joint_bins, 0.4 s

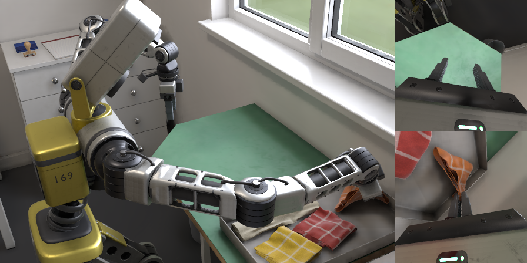R joints 85 48 -85 53 -70 54 -163, 665 -351 95, 55 37 -75, 18 83 53, 4. L joints 136 57 -125 125 113 -81 29, 343 225 149, 0 0 -100, 50 87 0, 60. Torso joints 300. Base. Camera -146 -1078 875, 35 79 -50, 90 -43 -5

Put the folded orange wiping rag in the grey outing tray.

121 134 129 136 130 119 133 1 128 128 128 128 128 128 128 140 128 128 128 128
